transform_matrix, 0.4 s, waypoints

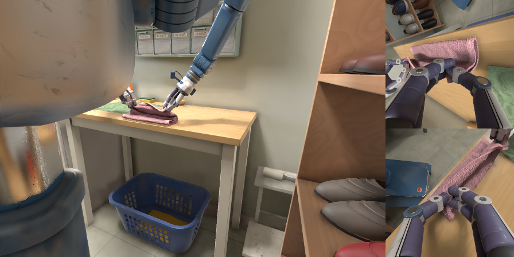R 465 -249 867, 7 62 -78, 99 7 14, 0, tips 0 -9 145, 12 5 146, -12 3 146. L 579 -90 863, -32 -53 -78, 73 39 -56, 0, tips 0 2 144, 12 1 145, -12 -9 147. Camera -317 -176 1019, 93 -22 -29, -22 -98 2
right matrix: -0.142 0.988 0.066 0.465 0.779 0.070 0.622 -0.249 0.610 0.140 -0.780 0.867; gripper: 0.000; thumb: 0.000 -0.009 0.145; index: 0.012 0.005 0.146; middle: -0.012 0.003 0.146
left matrix: -0.601 0.732 -0.321 0.579 0.754 0.386 -0.531 -0.090 -0.265 -0.561 -0.784 0.863; gripper: 0.000; thumb: 0.000 0.002 0.144; index: 0.012 0.001 0.145; middle: -0.012 -0.009 0.147

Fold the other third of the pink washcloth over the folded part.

right matrix: -0.576 0.817 0.036 0.451 0.646 0.427 0.633 -0.241 0.501 0.388 -0.774 0.847; thumb: 0.000 0.020 0.127; index: 0.012 -0.018 0.133; middle: -0.012 -0.018 0.133
left matrix: -0.249 0.898 -0.363 0.572 0.904 0.081 -0.419 -0.083 -0.347 -0.433 -0.832 0.845; thumb: 0.000 -0.024 0.126; index: 0.012 0.020 0.133; middle: -0.012 0.016 0.133
